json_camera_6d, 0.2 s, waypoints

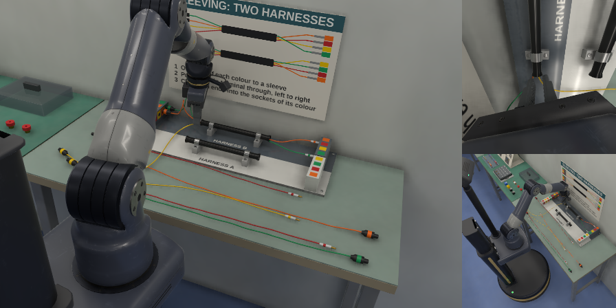R -103 -110 1313, -8 77 63, -9 63 -77, 18. Base. Camera 691, 6 -83 -55
{"arm": {"position": [-0.103, -0.110, 1.313], "rotation": [0.993, 0.116, -0.021, -0.090, 0.629, -0.772], "gripper": 0.018}, "base": [0.000, 0.000, 0.000]}

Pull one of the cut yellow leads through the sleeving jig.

{"arm": {"position": [-0.111, -0.119, 1.299], "rotation": [0.994, 0.111, -0.014, -0.081, 0.629, -0.773], "gripper": 0.018}, "base": [0.000, 0.000, 0.001]}
